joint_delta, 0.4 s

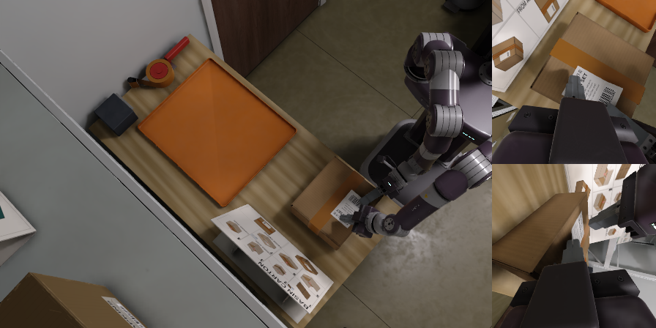R joints -38 48 34 95 55 -66 -98, 516 -50 963, 88 -26 -39, 41 1 91, 0. L joints -13 62 9 65 -119 -38 75, 612 -61 983, 21 -60 -77, -94 -34 1, 0. Torso joints 807. Base. Camera 1003 -7 2649, -18 -25 -95, -67 74 -7

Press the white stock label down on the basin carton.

R500499500501500501500500 L490534504475521513484501 B500500500
